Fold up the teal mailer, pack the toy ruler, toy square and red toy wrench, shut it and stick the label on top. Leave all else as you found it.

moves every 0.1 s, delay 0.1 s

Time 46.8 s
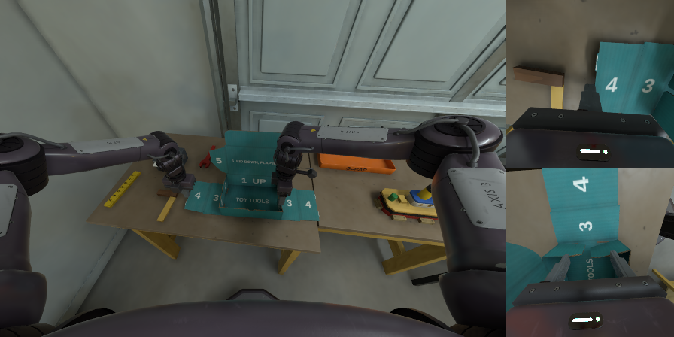C549 R528648341500600501493501400077e585551304 L428660347499600500600501493000e399552292 E500549

L513475500500500495500
L516478499500500491500
L518486499502500487500
L520495499504500485500
L518502499506499486500
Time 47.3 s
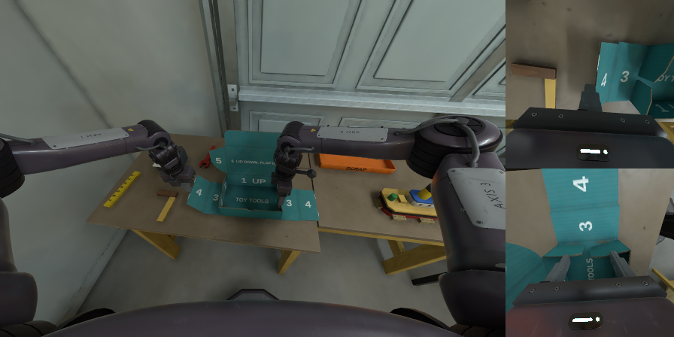C549 R527648341500600501493501400077e585551304 L434650347513599502599487493000e394548288 E500549

L516506499506498489500
L514507499506498490500
L512507499506499491500
L507504499
L503501500
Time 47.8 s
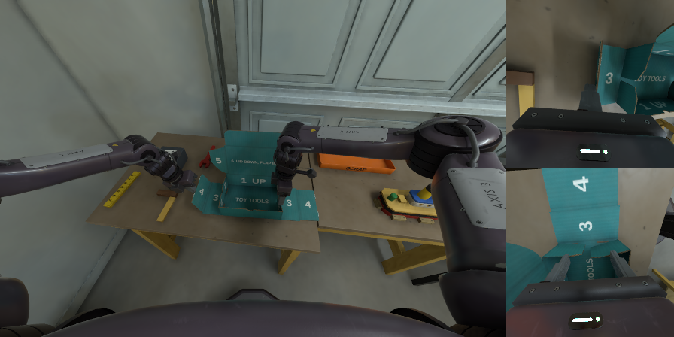C549 R527648341500600501493501400077e585551304 L440653346531594513595470493000e386553280 E500549

hold
L502500501
L504498501501499500500
L512489500506498499500e494495494
L520478500512496499522
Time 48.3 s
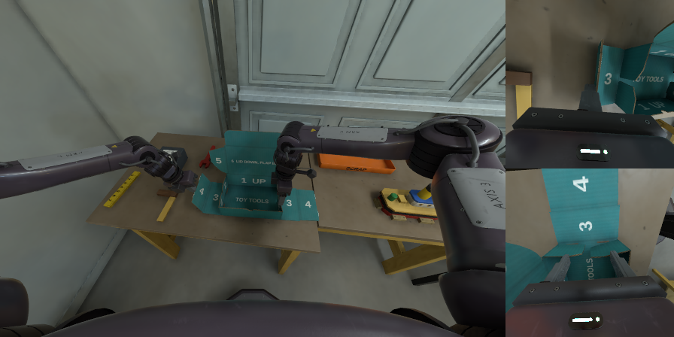C549 R527648341500600501493501400077e585551304 L442652347531594515595469494000e386553279 E500549

L524474500515496503500
L525475501514496507540
L527480503511497509540
L529486505508498510540
L530494505505499509540
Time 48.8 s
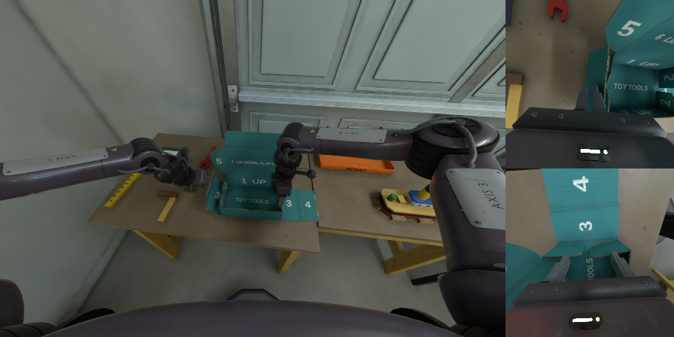C549 R527649342500600501493501400077e585551304 L454640347520590539598481493013e384551277 E500549

L529501504502500507540
L529509504500500505535
L528514505e527504524
L523518504e522507519
L517520502500500500489e516509513
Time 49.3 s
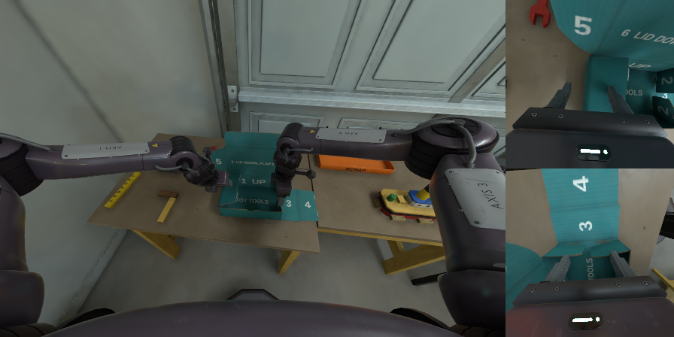C549 R527649341500600501493501400077e584552304 L469643349512590542599490493070e397551291 E500549

L510520501500500502500
L505519501500500504476
L502519501500500505500
L499518502501500505479
L498518502501500505500
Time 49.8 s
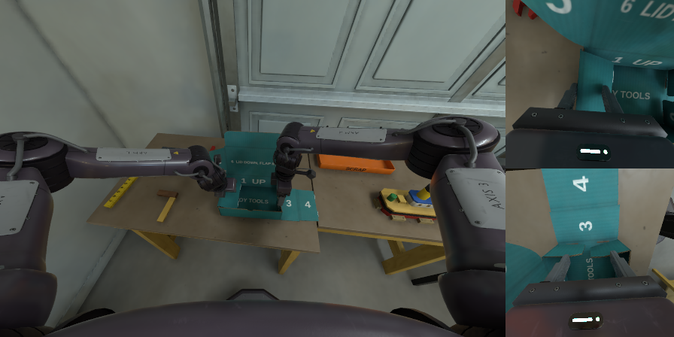C549 R527649341500600501493501400077e584551304 L472653350507590542600495493041e405555297 E500549

R504513498499500500495 L499520500500500504497
L499521499
L500521498
L500516498499500501500
L500509498499500501470
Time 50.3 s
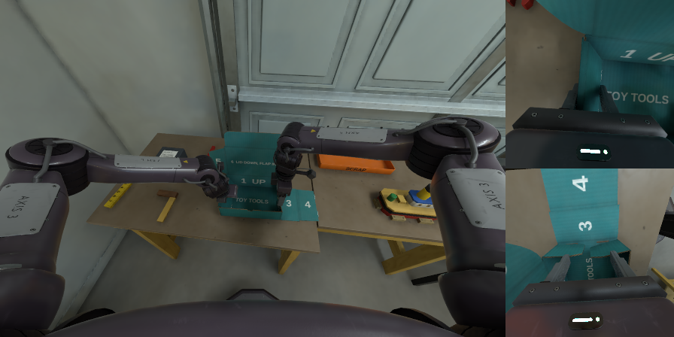C549 R527649341499600501493501400076e585551304 L472662350503590543600499493037e409559299 E500549

R503512497 L497501499
R503512497 L496499499
L496498499
L497498499
L500499500
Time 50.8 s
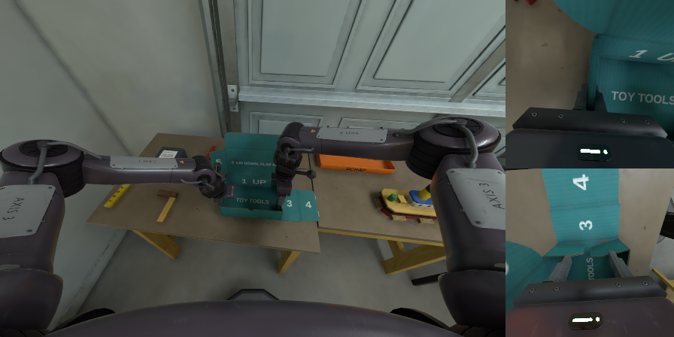C549 R527649341500600501493501400071e585551304 L469663349503591541600499494009e407560297 E500549

hold
L501498500502501500496
hold
hold
L501499500
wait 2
L500504500
L500509500
L500513500
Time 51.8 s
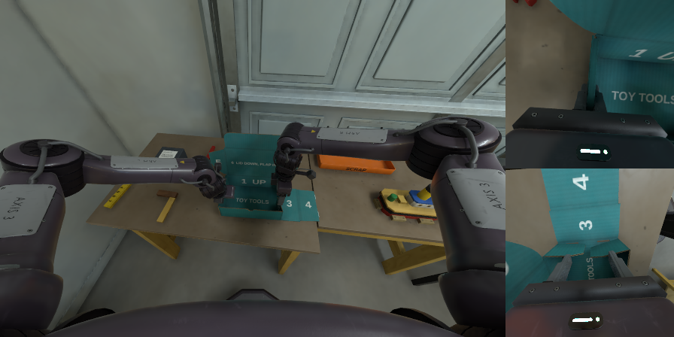C549 R527649341499600501493501400071e585551303 L469663349503591541600500493009e407560297 E500549

L500517500e505508501
L500518500e503507501
Le504507501
hold
hold
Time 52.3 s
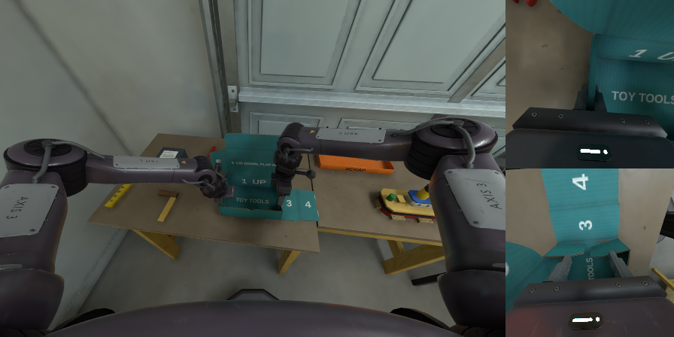C549 R527650342499600501493501400071e584552305 L469663351503591541600500493009e408560299 E500549

L500520499
L500522499
hold
L500522499
hold
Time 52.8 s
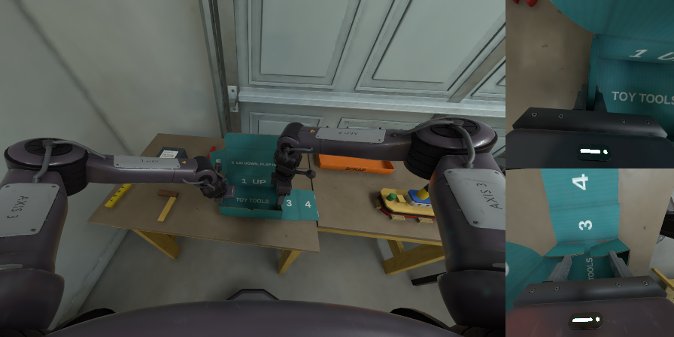C549 R527649343499600501493501400071e584552305 L469663351502591542600500493009e408560300 E500549

hold
L500515499500500500540
R504510497 L500509499500500500540
R506498497 L500503499500500499540
R510484497500499499460 L501498499500500500540
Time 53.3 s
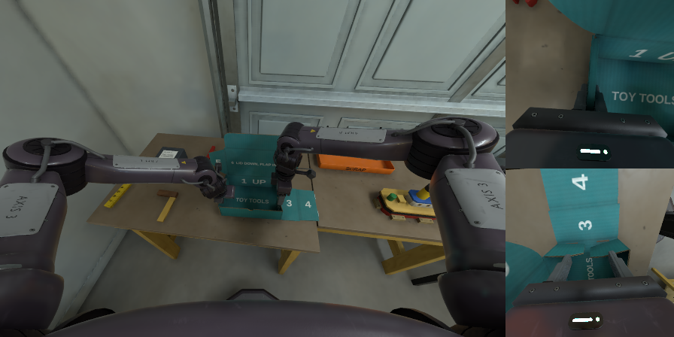C549 R527649341499600500493500400071e584551304 L469663350503591542600500493017e408559298 E500549

R514475496500493500460 L506495499498500501540
R518475494500486500460e511478493 L511496495494500503540
R520484494500483500460e509477493 L513497494491500504540
R520492496500482500460e509484493 L513500495491500504540
R520496498500482500460e510492493 L512501497491499504538
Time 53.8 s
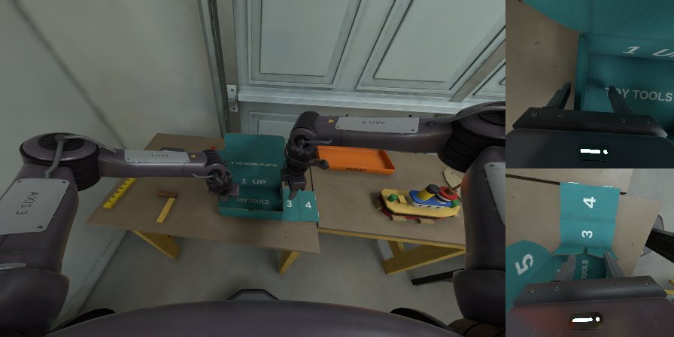C549 R536639339500600500514500401046e591543299 L473662348499595531600504493079e413558300 E500549

R520496499500482500461e509492493 L510502497491499504500
R519496497500481500500e509494493 L507506497494500502500
R518496496500481500500 L502511498
R519497497500482499500 L499513498
R518499497500482499500 L499512499
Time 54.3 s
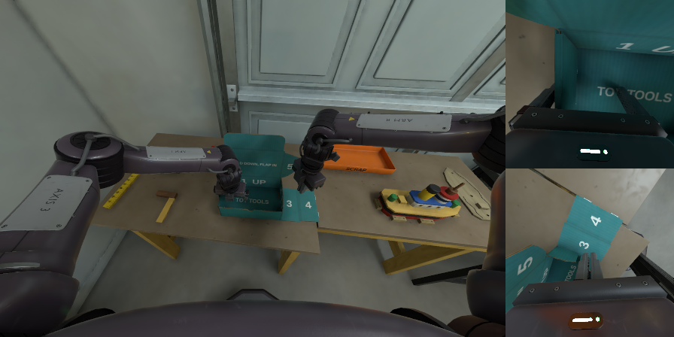C549 R546637338500600500547500412000e597538294 L476665347495598521600507493109e422560303 E500549

R518503498500481500500 L498513499
R518505500500481500500
R518508500500482500500
R518510499500482500500
R517511499500481500500 L498511498
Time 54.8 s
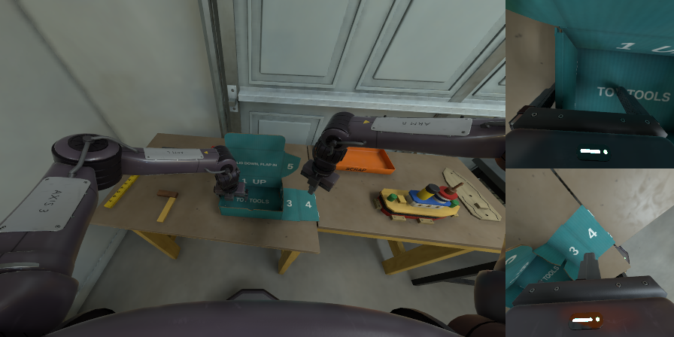C549 R556639338500600500575500434000e603537291 L477666348498598521600503493109e421561304 E500549

R517513499500481500500
R517515498500482500500e506510497
R516515498500482500500e508514496
R516515499500482500500e509516495
R517517499500481500500
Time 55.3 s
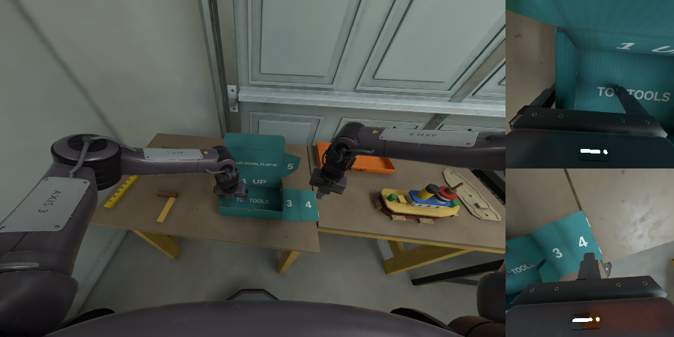C549 R566647338500600500593500464000e607541288 L477666348499598521600503493109e421561303 E500549

R516521498500481500500
R515525499500483500500e503515499
R509532499500488500500e501519502
R503534500501494500500
R500522500
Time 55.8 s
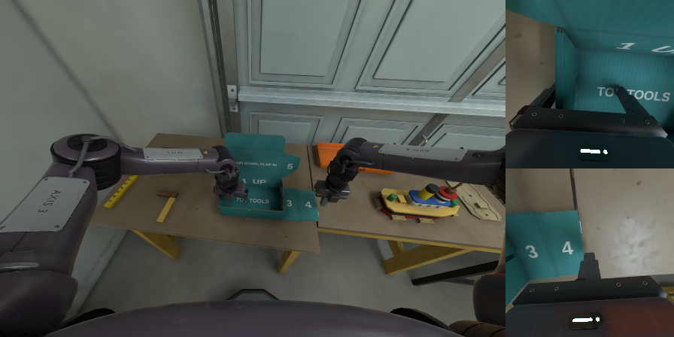C549 R572661337500600500600500492000e610549287 L477666348499598521600503493109e421561303 E500549

R500508500
R500500500500500500500
hold
R500501500
R500506500
R499511500500501500500
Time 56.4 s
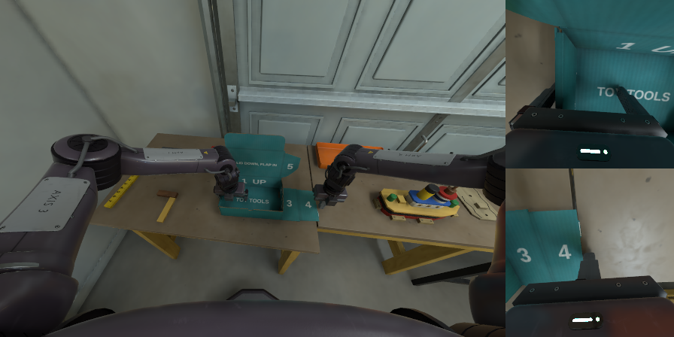C549 R573665337500600500600500493000e609552288 L477666348499598521600503493109e421561304 E500549

R495509500
R490502501
R490498501
R494494501
R495486501
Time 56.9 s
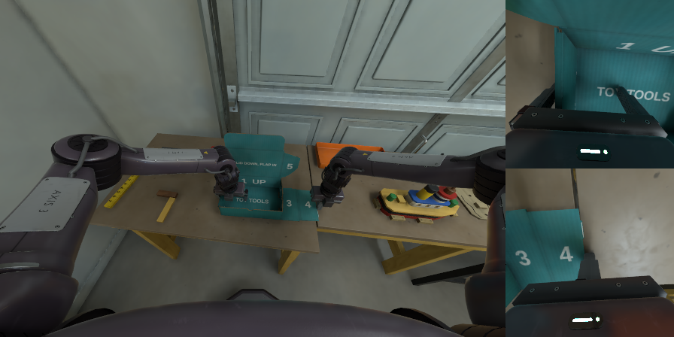C549 R571668337501600500600499492000e607554290 L477666348498598521600503493109e421561304 E500549

R494479501
R492475501
R490473501
R488474501500500505500
R486478502501500509500
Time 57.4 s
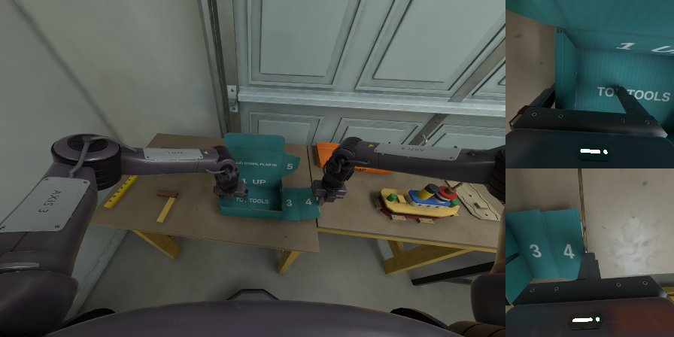C549 R569657337501600500600499492000e608549288 L477666348498598521600503492109e421561304 E500549

R483487502504501512500
R480495502507501515500
R482501502508501513500
R486505502508501510500
R487507501508502508500
